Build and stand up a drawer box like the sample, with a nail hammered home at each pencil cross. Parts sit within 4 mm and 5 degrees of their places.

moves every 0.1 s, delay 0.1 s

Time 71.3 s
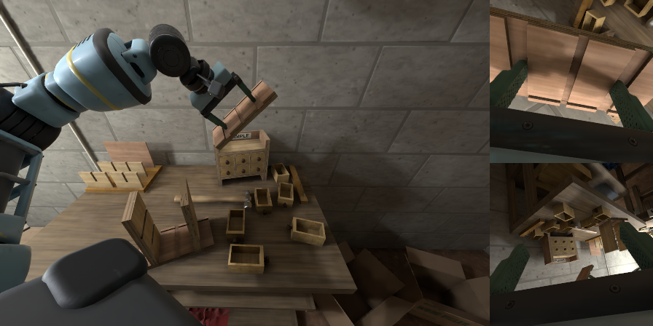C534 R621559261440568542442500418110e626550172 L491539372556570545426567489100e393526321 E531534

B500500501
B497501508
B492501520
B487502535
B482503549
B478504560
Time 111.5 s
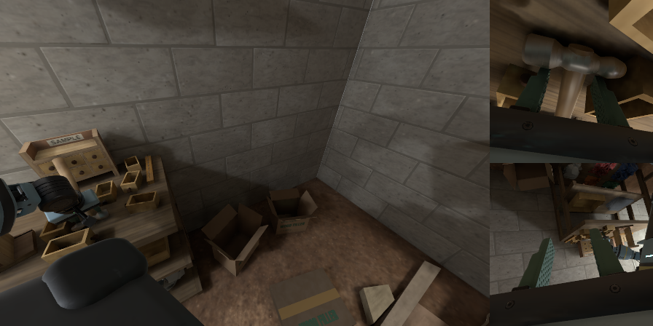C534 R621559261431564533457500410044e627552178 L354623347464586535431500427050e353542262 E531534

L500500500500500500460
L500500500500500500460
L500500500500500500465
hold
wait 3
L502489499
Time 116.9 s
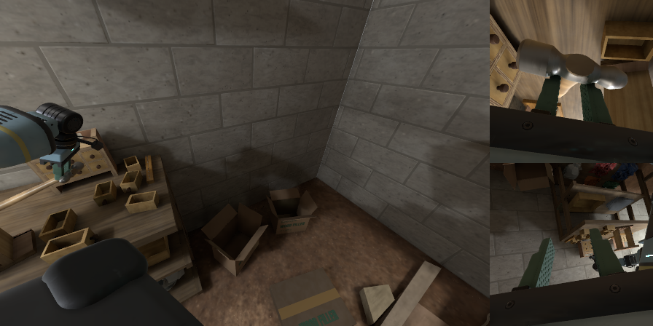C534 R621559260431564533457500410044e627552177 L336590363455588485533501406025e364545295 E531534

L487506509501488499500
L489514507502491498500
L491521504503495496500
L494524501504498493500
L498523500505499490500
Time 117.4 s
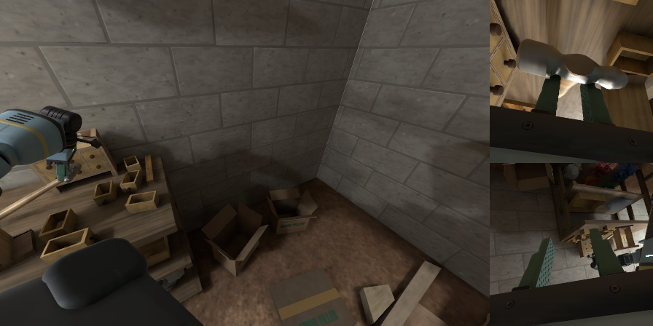C534 R621559260431564533457500410044e627551177 L330598366464591481548501412025e369548302 E531535

L500522500506500489500
L501522500506500489500
L500522500506500489500
L501522500507500488500
L501523500507500488500
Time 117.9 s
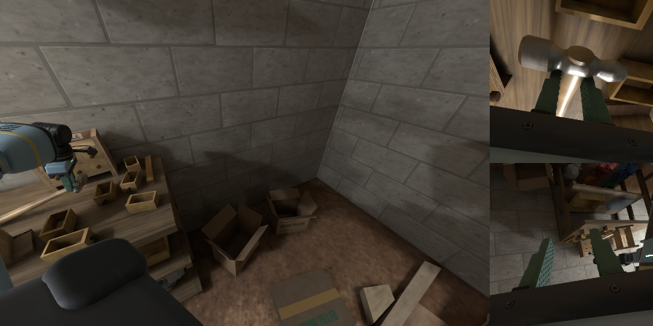C534 R621559260431564533457500410044e627551177 L329611366483598491548501413025e367548300 E531534

L500522500506500489500
L501518501505500491500
L500513500504500494500
L500506500
hold
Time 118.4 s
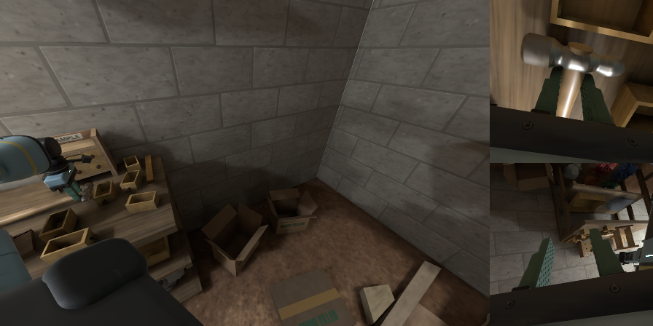C534 R621559260431564533457500410044e627551177 L329621366499600500548501413025e368550301 E531535

hold
L501498500500500499500
hold
L500500500
L500502500
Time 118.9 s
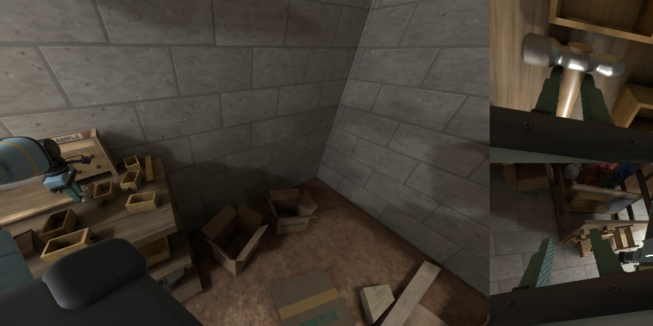C534 R621559260431564533457500410044e627551177 L330622367500600500549500413025e369551302 E531535

L500503500
L500503500
L500503500
L500503500
L500503499
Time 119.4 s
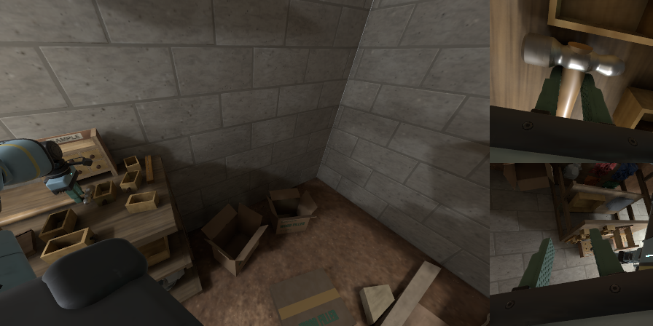C534 R621559260431564533457500410044e627551177 L330624367500600500549501413025e369552302 E531535

L500503499
L500503500
L501503500
L501502500
L500498500
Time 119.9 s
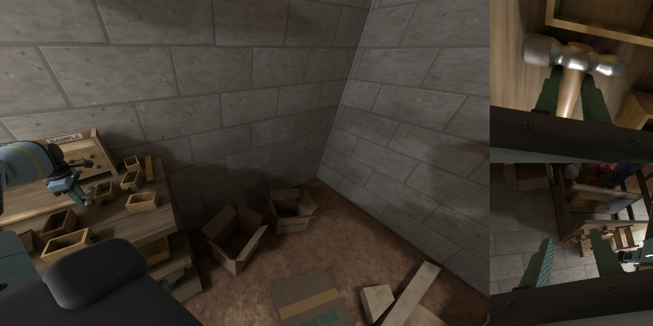C534 R621559260431564533457500410044e627552178 L329626367499600501548501413025e369553303 E531535

hold
L500499500
hold
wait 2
L500500500500500500510
hold
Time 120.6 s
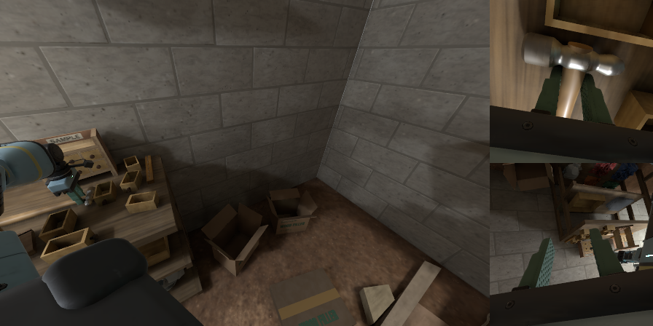C534 R621559260431564533457500410044e627551178 L329626367500600500548501413030e369553303 E531535

hold
hold
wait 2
L494501496
L487503493
L485503492
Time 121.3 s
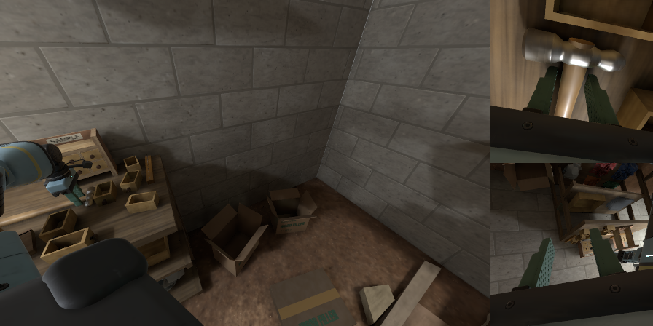C534 R621559260431564533457500410044e627552178 L327626365500600500549501413035e370553303 E531535

L488503494
L493502496
hold
hold
hold
L500500500500500500465
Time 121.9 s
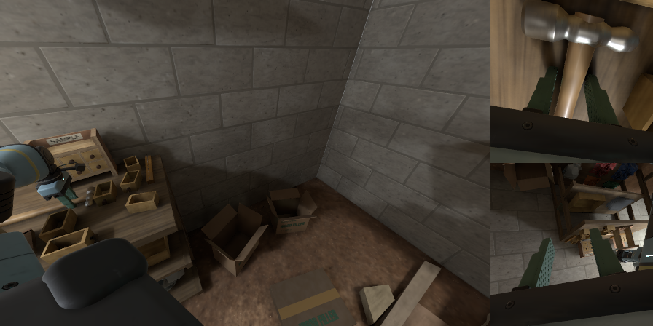C534 R621559260431564533457500410044e627552178 L324627363500600500548501412035e371555304 E531534

hold
hold
hold
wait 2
L499491500
L499481500
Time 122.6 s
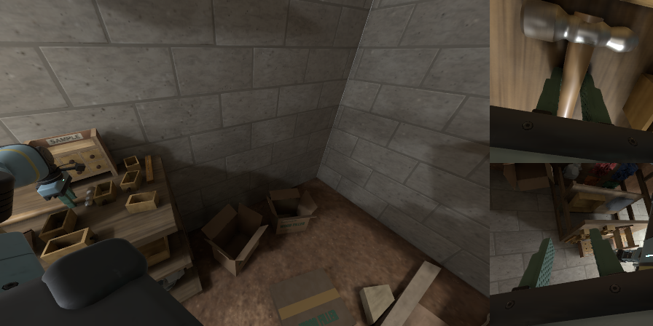C534 R621559260431564533457500410044e627552178 L324627363500600500548500412023e371555304 E531534

L500472500
L501468500
L500472500
L500479499
L500489500
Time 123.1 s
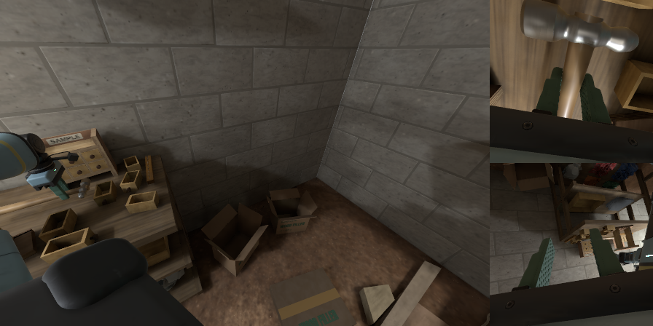C534 R621559260431564533457500410044e627551178 L324614363500600500548500413023e367549300 E531534

L500495500
hold
hold
L503489499501504500500
L506478499502508501500
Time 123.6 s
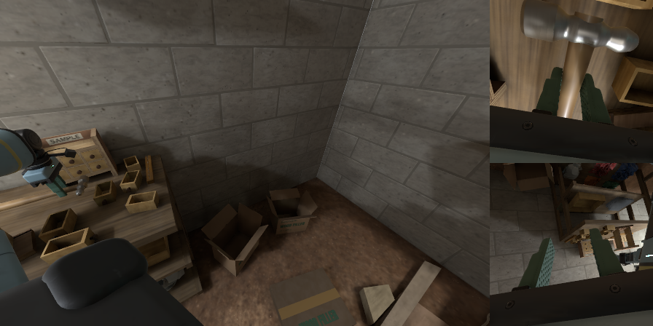C534 R621559260431564533457500410044e627552177 L324612363500600500548500412023e367548299 E531534

L509468498503512501500
L512461498504514501500
L514456499504516501500
L514454499504518501500
L514454498504518501500
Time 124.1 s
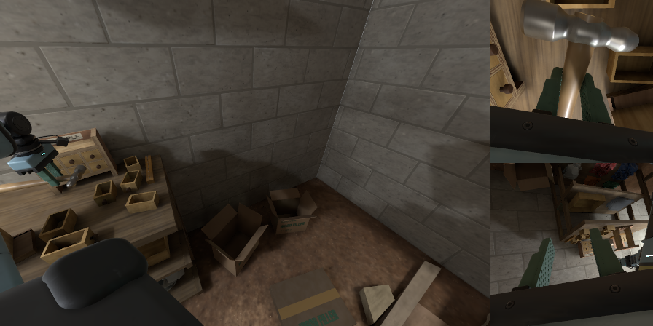C534 R621559260431564533457500410044e627551178 L330593363498600506524506403023e361539288 E531534

L515453498504518501500e496494488
L515453498504518501500e498497492
L515453499505518501500
L515454499504518501500
L515455498504518501500
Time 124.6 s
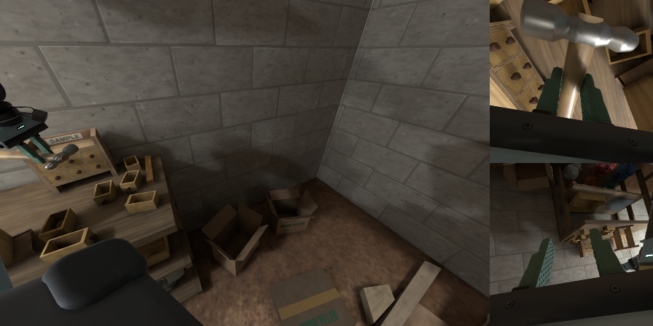C534 R621558260431564533457500410044e627551177 L337568362499599514489514402023e360536284 E531535

L518460498504518501500
L521466497505518501500e499489495
L526477496505518501500e497485486
L530486495505517501500e495488482
L533492494504517501500
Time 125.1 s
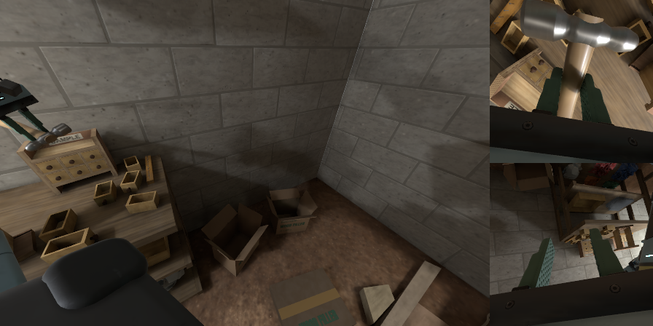C534 R621559260431564533457500410044e627551177 L349551361503598521456520412023e359531280 E531535

L534493494505518500500
L535496495505518500500
L535495494504518501500
L534494494504518501500
L534494494505518500500
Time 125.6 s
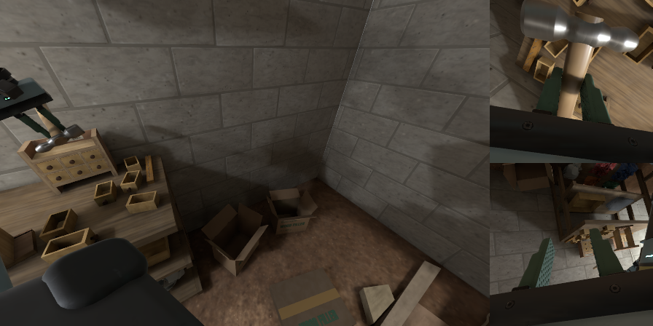C534 R621559260431564533457500410044e627552178 L368549358509596527429525434023e357532275 E531534

L534495494505517500500
L535494494505518501500
L535494494504518501500
L532495494504516501500
L520497496503510500500
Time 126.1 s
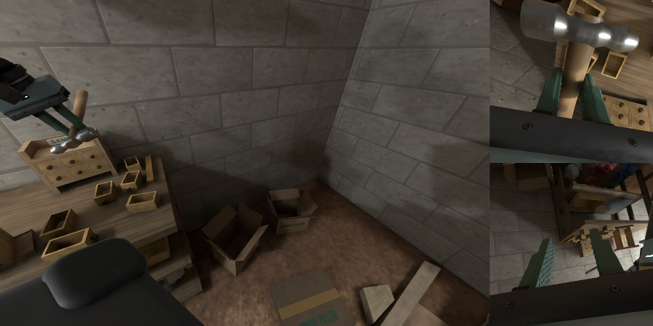C534 R621559260431564533457500410044e627552178 L386547356517594531411528463023e357534275 E531534

L507498498
hold
L499498500
L502498500500501500500
L515497497501508500500
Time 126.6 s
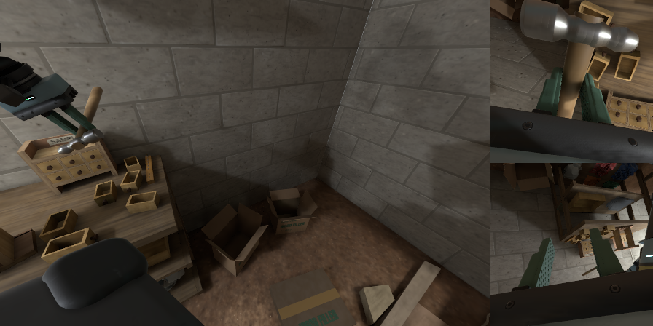C534 R621559260431564533457500410044e627552177 L389546355519593532409529469023e357534275 E531535

L528495494503515501500
L534494494505518501500e502507510
L535494494505518501500e503508512
L534495493504518501500e504506514
L534495493504518501500e504506514
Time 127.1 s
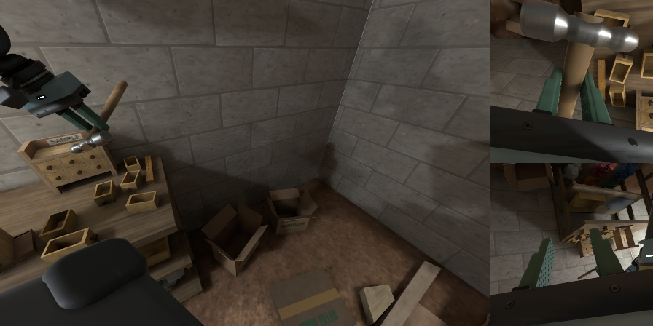C534 R621559260431564533457500410044e627551177 L405544353526591531404528498023e358536280 E531535

L535494493505518500500e505505515
L534495493505517500500e507506518
L534494493504517501500
L534495493504518501500
L532497494504518501500
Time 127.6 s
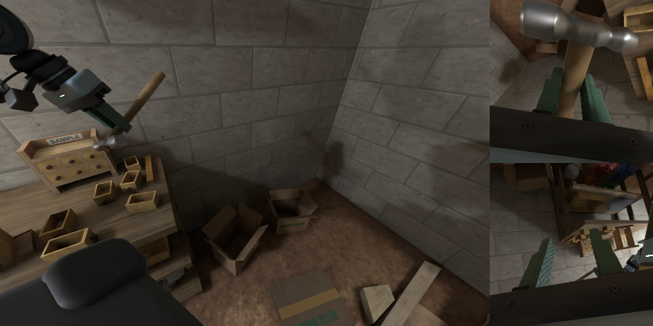C534 R621559260431564533457500410044e627551178 L424542349535589529409525532023e362540291 E531534

L529498494505518501500
L524500495504518502500
L520503497504518502500
L517505498504518502500
L516506498504517502500
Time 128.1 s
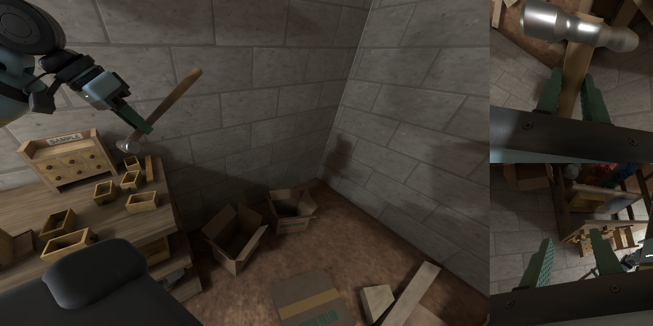C534 R621559260431564533457500410044e627551177 L437543347541588523425518563023e367542299 E531534

L515506498504517503500
L515506498504517503500
L515506498504518503500
L515506498504518503500
L515506498503518502500
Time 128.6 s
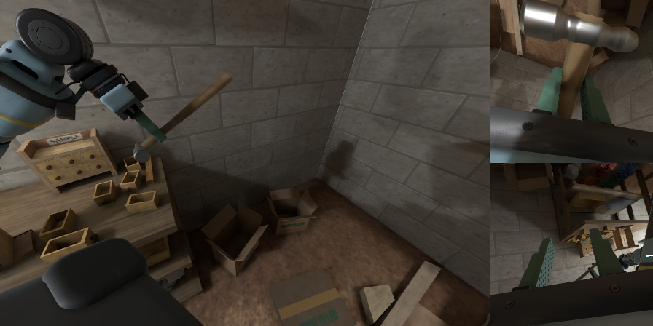C534 R621559260431564533457500410044e627551177 L446547346542589515450509586023e372545306 E531535

L514506498503517502500
L513506498504516503500
L512505498504514503500
L510503498503511502500
L507502499502509501500
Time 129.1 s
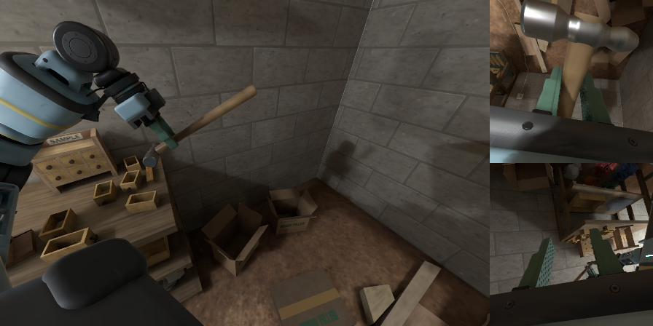C534 R621559260431564533457500410044e627551177 L453550345542590509477501597023e377548312 E531534

L504501499
hold
L500499499500500500500
hold
hold
L499498500 B501501504
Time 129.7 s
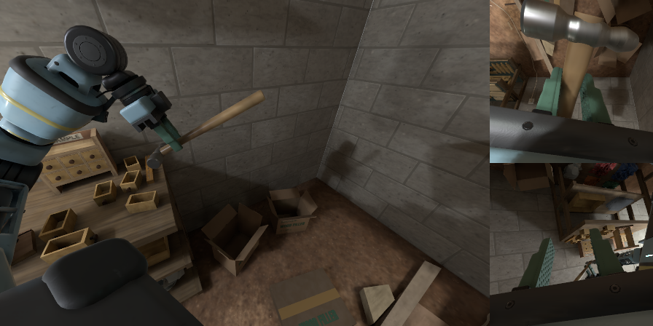C534 R621559260431564533457500410044e627551177 L455551345542591507483500599023e378548313 E531534

B502502511
B504503520
B505504527
B507505535
B508507542
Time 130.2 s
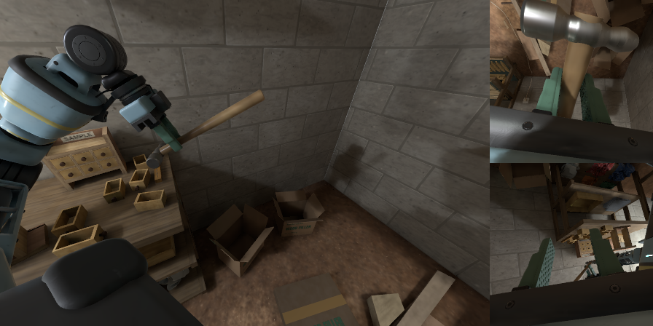C534 R621559260431564533457500410044e628551180 L454551345542591507483500599023e376548312 E531534

B509508549
B510509555
B511510562
B512511566
B513512571
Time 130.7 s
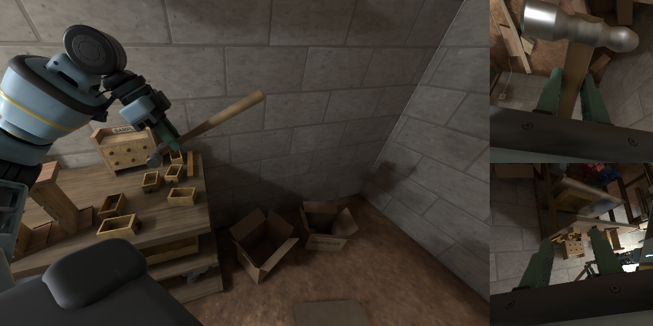C534 R621559260431564533457500410044e628551182 L454551345542591507483500599023e375548311 E531535

B514513575
B514513578
B515513581
B515514582
B515514584
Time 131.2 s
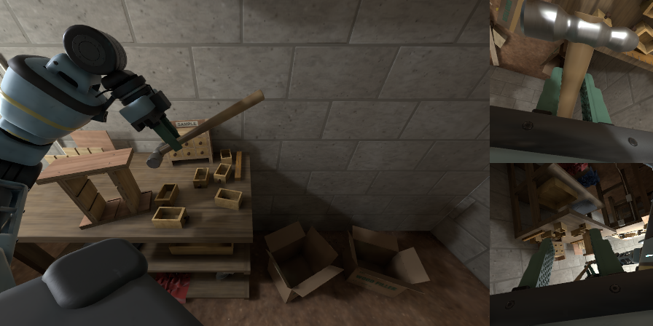C534 R621559260431564533457500410044e628551183 L454551345542591507483500599023e374548310 E531535

B515514583
B515514582
B515514581
B514513579
B514513576
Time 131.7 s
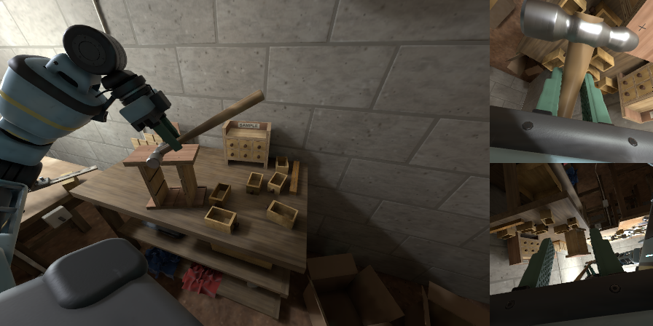C534 R621559260431564533457500410044e628551183 L454551345542591507483500599023e375548310 E531535

B513512572
B512511566
L500499499 B511510562
B510509556
B510508551
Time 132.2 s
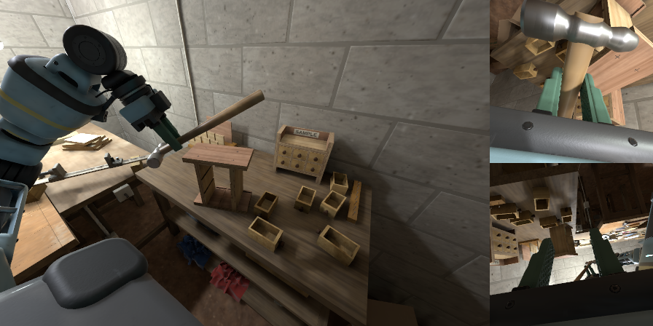C534 R621559260431564533457500410044e628551181 L455551345542591507483500599023e376548311 E531535

B508507543
B507506536
B505505529
B504503521
B503502513
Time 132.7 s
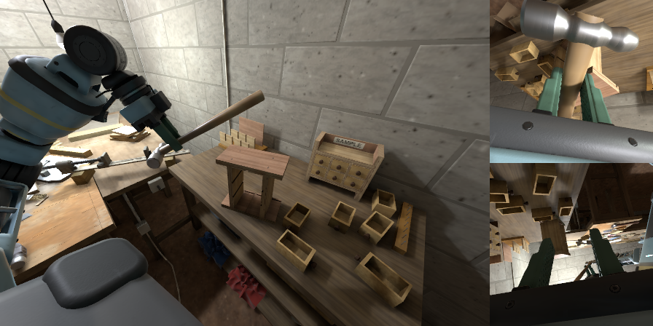C534 R621559260431564533457500410044e628551178 L455551345542591507483500599023e377548312 E531535

hold
hold
hold
hold
hold
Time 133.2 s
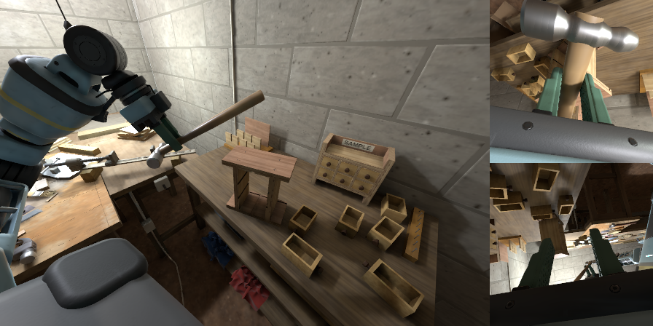C534 R621559260431564533457500410044e627551178 L455551345542591507483500599023e378548313 E531534

hold
R500500500500500500472 L507498502503502499500
L515498505506504499500
R501501502498503501500 L523498507509507498500
R502503505495506502500 L529498510512508497500
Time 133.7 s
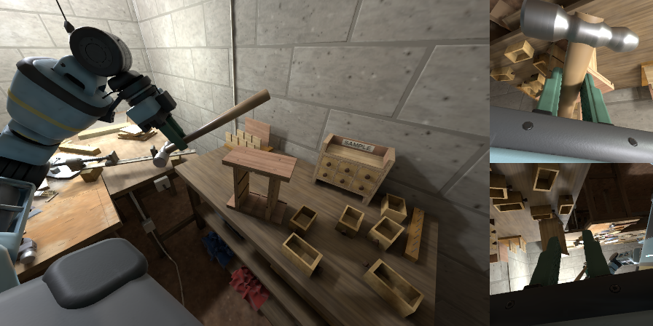C534 R621559261431564534455499411016e627551178 L460551347544589512489492599023e381550316 E531534

R503505508492508503500 L532497511514509497500
R504506510490510504500 L534496511515510497500
R504506512488512505500 L535496511515510497500
R504507512487513505500 L536497511515510496500
R504507512488513505500 L535496511515509496500
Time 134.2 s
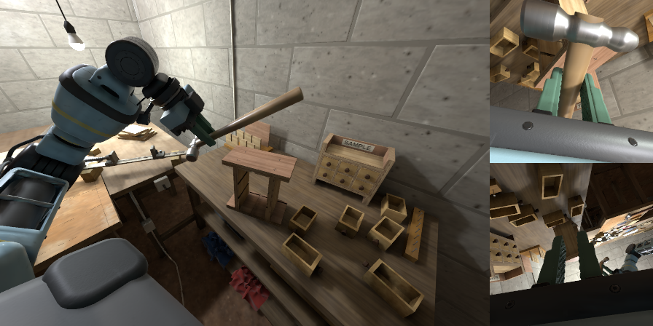C534 R623562266433566534440478423016e628552182 L479550354552581527506465594023e392554323 E531535

R504507512488513505500 L534496511515509496500
R504506512488513505500 L535496510515510496500
R503507512488513505500 L535496510515510497500
R504508512488513505500 L534495507515509497500
R503508512488513505500 L533494504515509497500
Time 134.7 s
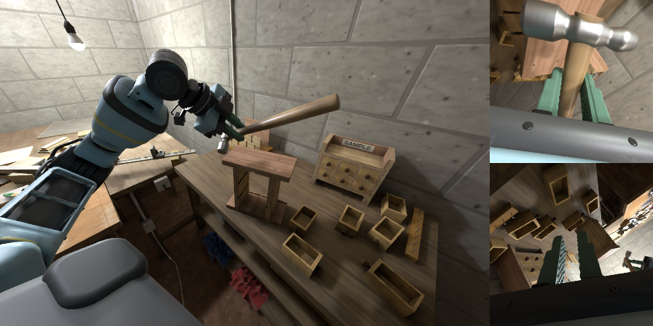C534 R625566273435567535427457447016e628552188 L498549359563569537519440578023e403558329 E531535

R503507511488513505500 L532493499515509497500
R503507511488513505500 L531491496516509497500e515502505
R502507511488513505500 L530490494516509498500e515501505
R502507511488513505500 L530490494516509498500e516502505
R502508512488514505500 L530491494516509497500
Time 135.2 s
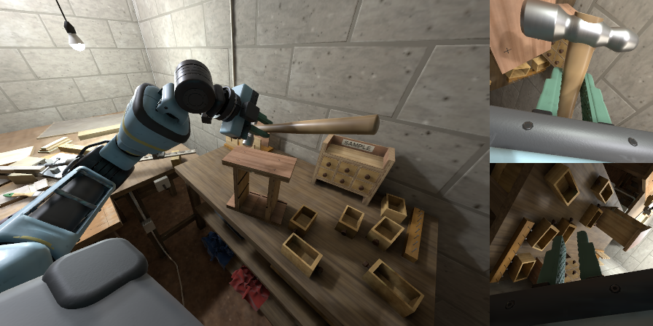C534 R627570279437569535423440478016e628552194 L515545358572554543528420553023e413560332 E531534

R502508512488514505500e499497507 L530491493516509497500
R502508511488513505500 L530491493516509498500
R502507511489513505500 L530491493516509498500
R502508511489514504500 L530491493515509498500
R501508511489514504500 L530491492515508497500
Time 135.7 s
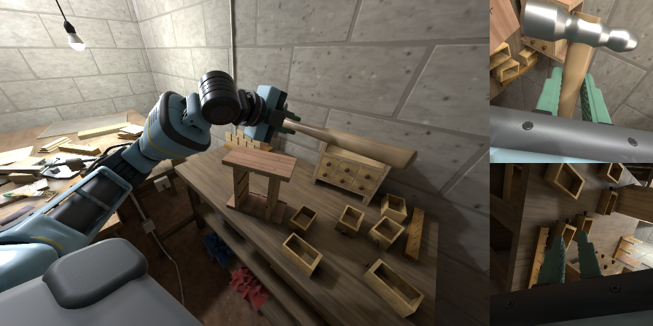C534 R628574286439571535427432513016e627552199 L532541355582539543532408522023e423562334 E531535

R501508511488513505500 L529490491516508497500
R501508510489513505500 L527491490515508498500
R500504506494508503500 L516493493509505498500
R500501501 L505497497503502499500
R500500500500500500500
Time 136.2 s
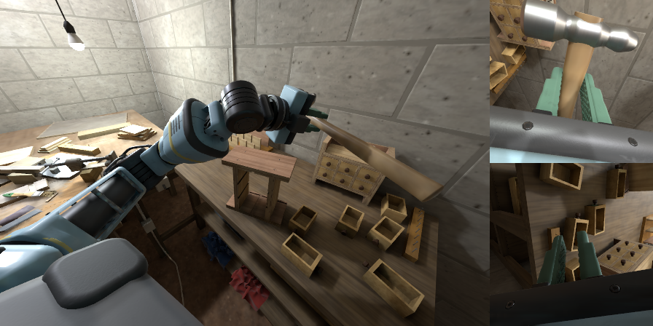C534 R628577290441573535436431534016e627552203 L543538351587527540530405500023e430563335 E531535

hold
hold
R500503504495506502500 L511495492507503499500
R499506508490512504500 L521491483514506498500
R500508510489514504500 L526489479517508497500
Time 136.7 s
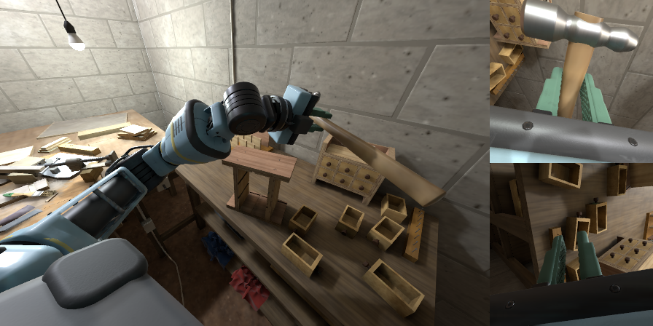C534 R628578292442573535441432545016e626552205 L547536348589522539529405489023e433563335 E531534

R501509510489514504500 L525489479517508497500
R500509511488514504500 L524489478517508497500
R499508511488514505500 L524489478516508497500
R500508510489514505500e497497509 L524489479516508498500
R500509510489514504500 L524490478516508498500
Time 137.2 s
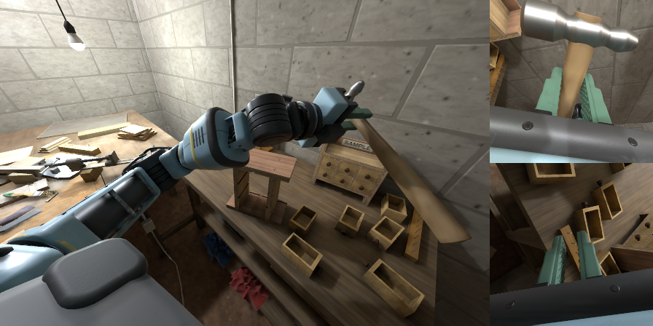C534 R628583297444576533462441571016e625551210 L561531337595508529520412456023e442562335 E531535

R499508509489515504500 L523490476517508497500
R498509510489515504500 L521491475517508496500
R499509509490514504500 L517493472516507496500
R498508509490514504500 L514493468516507495500
R498509509489515504500 L512494465516507495500
